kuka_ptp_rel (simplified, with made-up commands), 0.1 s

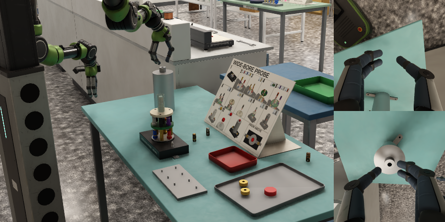R joints -40 40 50 -31 -64 -127, 619 170 1004, 0 0 -100, -100 10 0, 34, tips 0 -26 146, 12 25 147, -12 25 147. L joints 25 -16 99 -21 -48 -146, 373 392 855, 0 -1 -100, 64 77 0, 30, tips 0 24 145, 12 -23 146, -12 -22 146. Torso joints 785. Base. Camera -608 -1484 1511, 56 75 -34, 79 -61 -5

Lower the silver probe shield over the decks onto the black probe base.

R: PTP_REL {A1 0.01, A2 0.40, A3 -2.02, A4 -0.50, A5 1.38, A6 0.98}
R: GRIP(34.5)
L: GRIP(29.9)
